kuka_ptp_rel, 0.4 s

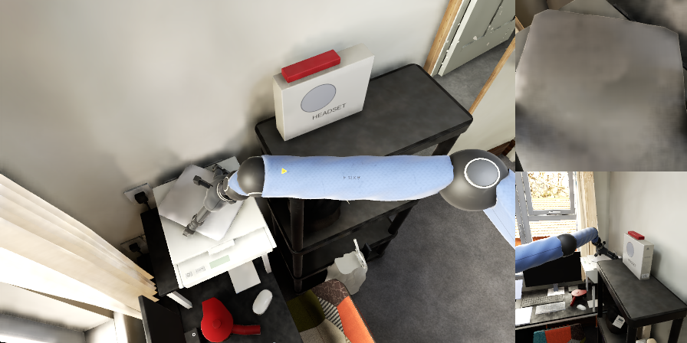R joints 99 -15 -104 52 -48 -2 -154, 987 455 154, 47 41 -78, 70 -72 5, 152, tips 0 -114 162, 15 111 165, -15 111 165. Torso joints 867. Camera 436 393 1080, 52 -12 -84, -38 -92 -10

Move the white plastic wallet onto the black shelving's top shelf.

PTP_REL {A1 -0.06, A2 -0.12, A3 -0.05, A4 -0.28, A5 0.03, A6 0.14, A7 -0.08}
SET_thumb({thumb_x 0.0, thumb_y -0.3, thumb_z -0.5})
SET_index({index_x 0.0, index_y -2.0, index_z 0.6})
SET_middle({middle_x 0.0, middle_y -0.6, middle_z 0.2})
